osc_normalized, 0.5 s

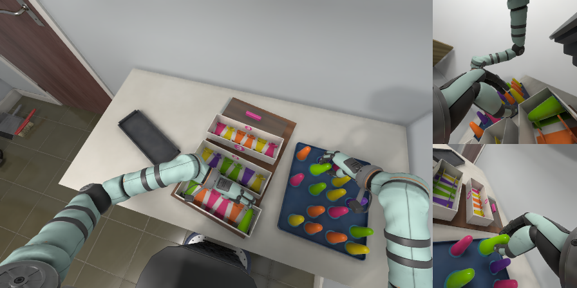R 516 -263 162, 13 16 -98, 75 63 20, 17, tips 13 24 104, 18 54 105, 3 54 105. L 340 -52 128, -16 -59 -79, 1 80 -60, 34, tips 10 -14 104, 17 -61 105, 3 -61 105. Base. Camera 237 -29 760, 39 17 -91, 31 -95 -5

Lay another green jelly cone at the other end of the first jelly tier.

[-0.226, 0.338, 0.574, 0.374, -0.291, 0.003, 0.93, 0.000, 0.000, 0.000, 0.000, 0.000, 0.000, 0.000, 0.000, 0.000, 0.705, -0.016, 0.177, 0.199, 0.418, 0.303, 0.16, 0.000, 0.000, 0.000, 0.000, 0.000, 0.000, 0.000, 0.000, 0.000, 0.000, 0.000, 0.000]
